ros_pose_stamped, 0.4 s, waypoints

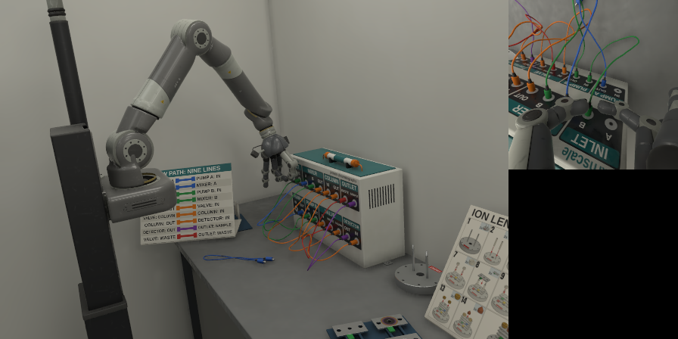R 613 82 215, 20 -31 -93, -11 93 -34, 13, tips 0 -19 158, 30 124 157, 0 17 160, -30 125 157. Base. Camera -117 -1414 689, 36 90 -25, 91 -39 -11
pose: {position: {x: 0.6134, y: 0.0821, z: 0.2151}, orientation: {x: -0.073, y: 0.979, z: -0.165, w: 0.092}}
gripper: {position: 0.0133}
thumb: {thumb_x: 0.0000, thumb_y: -0.0195, thumb_z: 0.1576}
index: {index_x: 0.0303, index_y: 0.1244, index_z: 0.1568}
middle: {middle_x: 0.0000, middle_y: 0.0171, middle_z: 0.1598}
ring: {ring_x: -0.0303, ring_y: 0.1252, ring_z: 0.1566}
base: {forward: 0.0000, left: 0.0000, turn_left: 0.000}

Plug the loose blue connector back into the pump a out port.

pose: {position: {x: 0.5659, y: 0.0567, z: 0.2382}, orientation: {x: 0.100, y: 0.985, z: -0.120, w: 0.071}}
gripper: {position: 0.0128}
thumb: {thumb_x: 0.0000, thumb_y: -0.0197, thumb_z: 0.1578}
index: {index_x: 0.0303, index_y: 0.1245, index_z: 0.1567}
middle: {middle_x: 0.0000, middle_y: 0.0178, middle_z: 0.1598}
ring: {ring_x: -0.0303, ring_y: 0.1251, ring_z: 0.1567}
